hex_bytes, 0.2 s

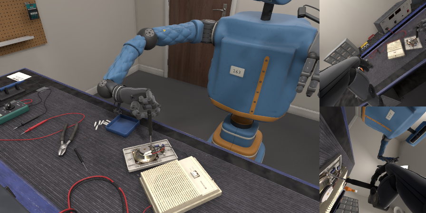R -32 409 564, 34 14 -93, 92 -23 31, 0, tips 17 35 107, 25 56 110, 6 45 64, -14 43 56. L 403 268 532, 0 100 0, 55 0 83, 96, tips 17 13 122, 29 -106 123, 6 -107 125, -18 -107 121. Camera 548, 0 55 83, 100 0 0

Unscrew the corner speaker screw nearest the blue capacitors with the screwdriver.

7E88088047F880280AFFF8008008008008008008008008008008008007FF800800800800800000800800800800800800800800800800800800
